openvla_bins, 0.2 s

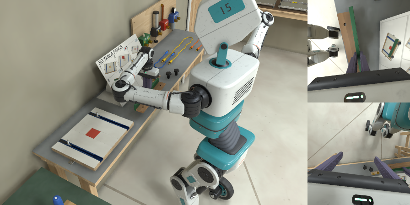R 363 -374 1515, 1 78 63, -69 46 -56, 128. L -37 -63 1483, 0 77 64, -90 -28 34, 11. Base. Camera 965, 0 -77 -63

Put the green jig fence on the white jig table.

128 128 128 128 128 128 255 118 117 102 128 102 107 0 128 128 128
